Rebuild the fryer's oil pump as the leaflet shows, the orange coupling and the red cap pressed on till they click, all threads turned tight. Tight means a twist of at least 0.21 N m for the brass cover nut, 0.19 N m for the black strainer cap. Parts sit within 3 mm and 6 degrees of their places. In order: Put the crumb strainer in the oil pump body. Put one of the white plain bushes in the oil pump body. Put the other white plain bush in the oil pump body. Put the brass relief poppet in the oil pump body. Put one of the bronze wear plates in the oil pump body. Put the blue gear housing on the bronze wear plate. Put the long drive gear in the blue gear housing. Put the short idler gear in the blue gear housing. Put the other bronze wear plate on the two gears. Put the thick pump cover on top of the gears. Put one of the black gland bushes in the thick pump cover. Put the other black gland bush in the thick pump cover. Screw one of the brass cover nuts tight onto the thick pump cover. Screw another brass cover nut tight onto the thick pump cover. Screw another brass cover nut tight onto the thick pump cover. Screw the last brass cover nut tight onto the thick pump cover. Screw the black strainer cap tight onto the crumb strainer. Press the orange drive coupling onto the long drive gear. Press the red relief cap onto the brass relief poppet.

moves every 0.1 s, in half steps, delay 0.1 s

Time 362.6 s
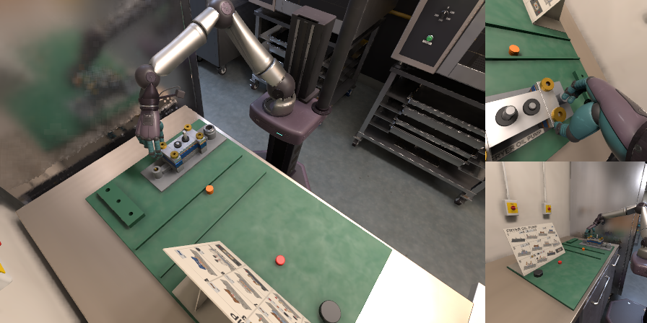C553 R431676399499600501499501400044t515521623i524579625m507580625r490540566l479539559e485602491

Rt506520495
R511496489t507518496
Rt507517496
Rt508516497
Rt508515497
Rt508514498
R508494493t509513498
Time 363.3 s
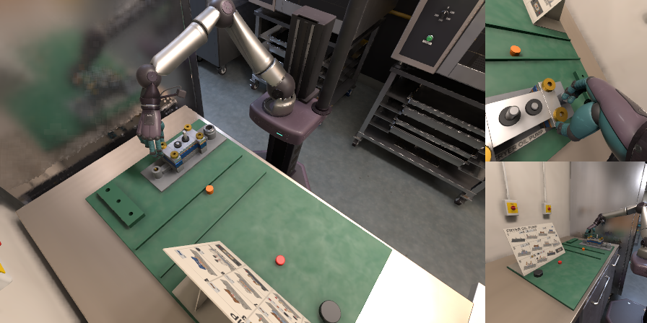C553 R432676399499600500499500400045t513520624i524579625m507580625r490540566l479539559e485601491

R503488500500500500500t509512498
R500482503t509511498
R502476501t508510498
R504474498t506509499
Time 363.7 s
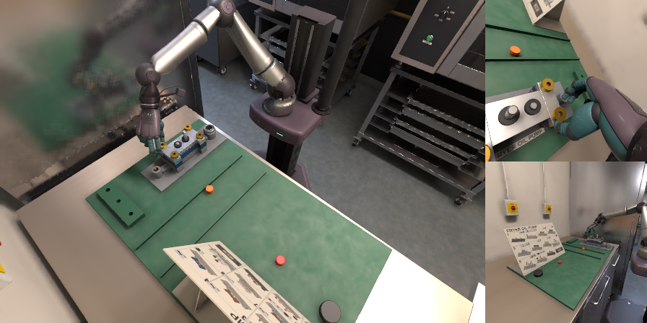C553 R431674400500600501499501400044t519520624i524579625m507580625r490540566l479539559e485601491

R509480492t503507499
R510492490t500504499
R510504493t497498500
R507514498t495493501
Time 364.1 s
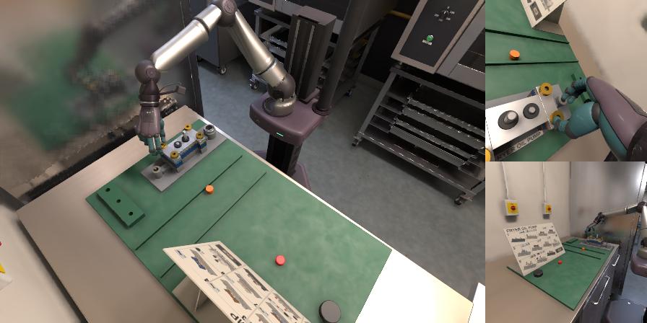C553 R433672398500600500499500400039t521525623i524579625m507580625r490540566l479539559e486600491

R504520501t494490501
R500524503t494488501
R499526504t494487501
R498524506498500499500t494486501
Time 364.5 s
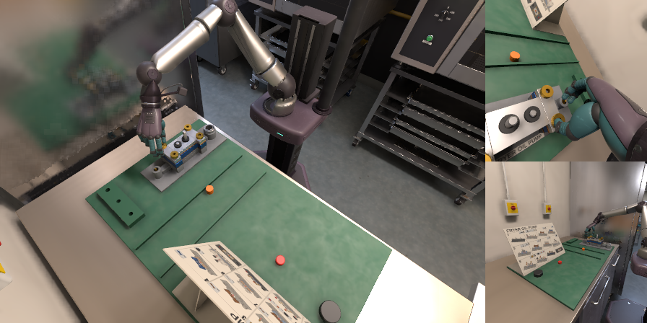C553 R433672397499600501499501400042t518522623i524579625m507580625r490540566l479539559e486600490

Rt494485502
Rt494484502
Rt493483502
Rt494482501
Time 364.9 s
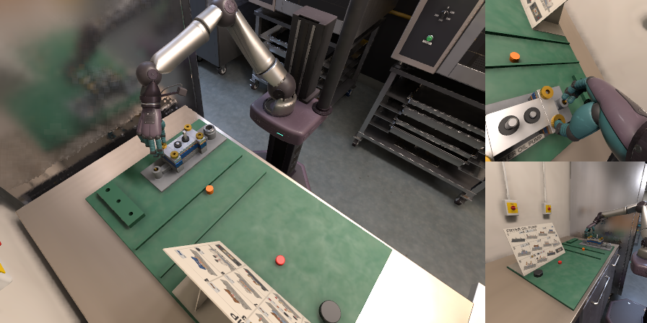C553 R433672397500600501498501400045t515520624i524579625m507580625r490540566l479539559e486600490

Rt495482501
Rt495482500
Rt496481500
R497514508t501492499i500495500m500495500
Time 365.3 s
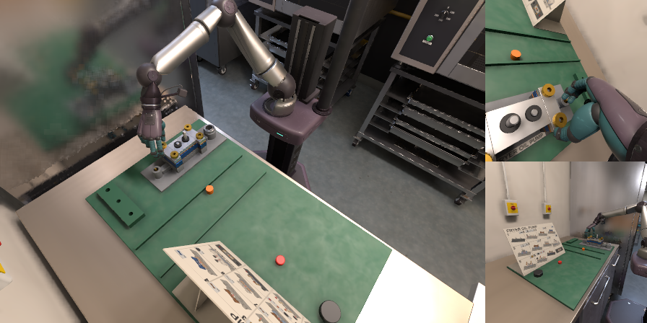C553 R433675398500600501498501400061t510503624i524579625m507580625r490540566l479539559e485601490

R503498510t504497500
R503498515m500495500
R503498520t503500500i500496500m500495500
R503498520i500496500m500495500
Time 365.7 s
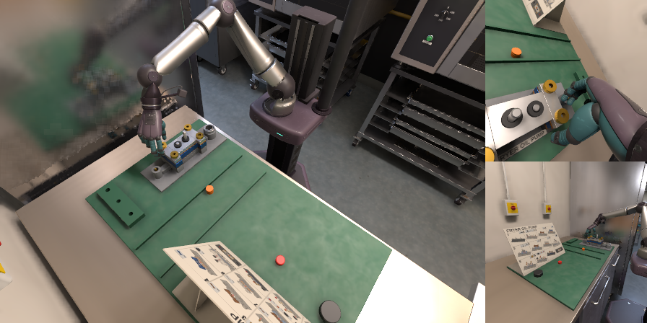C553 R433675400500600500498500400058t514500624i524574625m507574625r490540566l479539559e485601492

R502498514i500496500m500495500
Ri500496500m500495500
Ri500496500m500495500
R502500501500504500500i500496500m500495500
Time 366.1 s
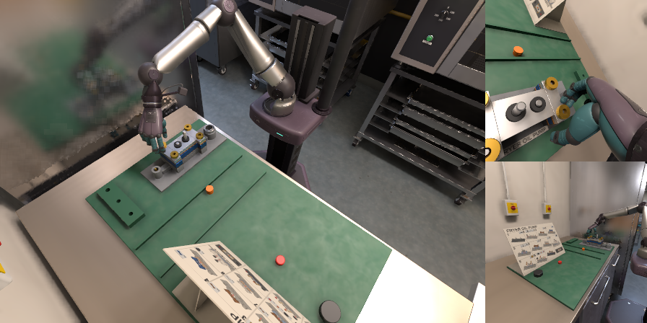C553 R433675402500600500499500400052t515501624i524568625m507567625r490540566l479539559e486601493

R502498501500512500500i500496500m500495500
R503498502500522500500i500496500m500495500
R503498502500530500500i500496500m500499499
R503498502500530500500i500496500m500500499
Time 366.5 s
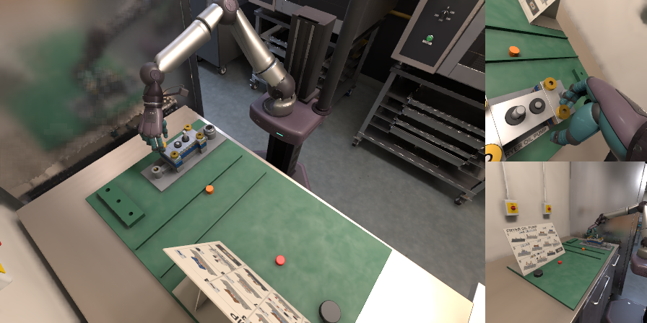C553 R433675402500600500489500401048t515501624i524564625m507564626r490540566l479539559e489598493

R502500504502522501500t500508501i499499500m499496499
Rt500517500i499495498m499491497r500500498l500501498
Rt501527498i498490496m499486495r500500497l501500497
Rt502527496i498488495m499484493r500500497l501501497
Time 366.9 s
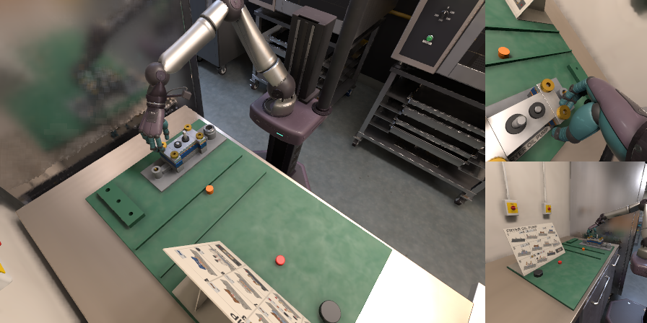C553 R433675401500600500480500402031t515517624i524562625m506563625r490540564l479539558e492596491

Rr500500497l501501497
R500498507t501517495i498482496m499478493r500500497
R500498507500506500500r500500497l500500498
R500498507500516500500m500479492r500500497l500500498
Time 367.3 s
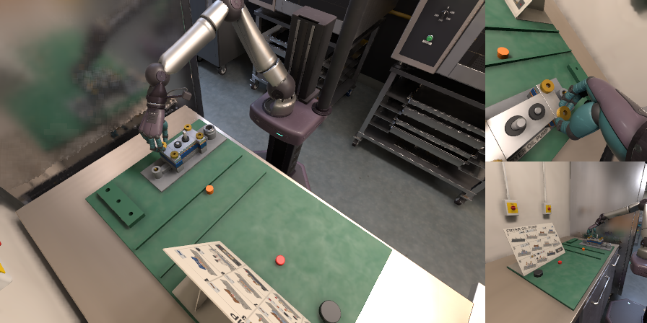C553 R433675401500600500479500402018t517525623i525557625m505560627r490540561l479540555e492595491

R498500509500524500500t500518495i496486495m500480490l500500498
R500500510500530500500i496488495r500501497l500501498
R503500510500532500500l500501498
R501500511503532500500
